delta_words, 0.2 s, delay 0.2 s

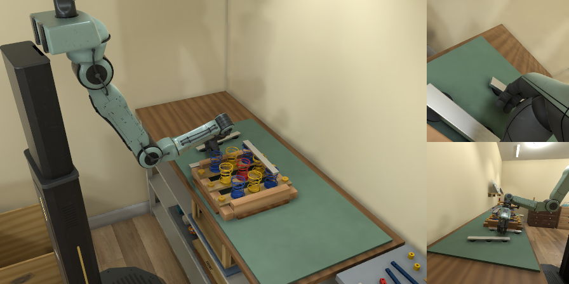R -4 1070 1625, 11 99 5, -40 0 91, 78, tips 19 8 149, 27 105 150, 5 105 150, -17 106 145. Camera 1112, 0 52 85, 100 1 0

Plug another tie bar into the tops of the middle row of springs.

R left 4 down 2 away 7 tipaway 0 open 3t501497499i500500500m500500500r500500500
